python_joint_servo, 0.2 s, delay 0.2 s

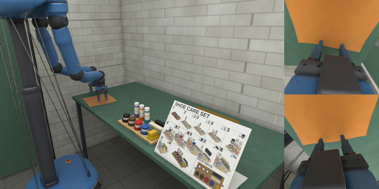R joints -33 10 71 0 -82 -50, 425 6 37, 0 0 -100, 99 -13 0, 57. L joints -1 4 80 0 -84 -96, 451 209 38, 0 0 -100, -99 12 0, 56. Torso joints 829. Base. Camera -338 -1568 680, 57 75 -33, 79 -61 -3
right.servo_j([-0.574, 0.180, 1.246, -0.004, -1.428, -0.869])
right.gripper.move(0.057)
left.servo_j([-0.015, 0.064, 1.396, 0.004, -1.461, -1.677])
left.gripper.move(0.056)
torso.move(0.829)
base.move(0.000, 0.000, 0.000)

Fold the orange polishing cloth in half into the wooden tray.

right.servo_j([-0.569, 0.192, 1.183, 0.004, -1.374, -0.875])
left.servo_j([-0.024, 0.070, 1.343, -0.006, -1.407, -1.667])
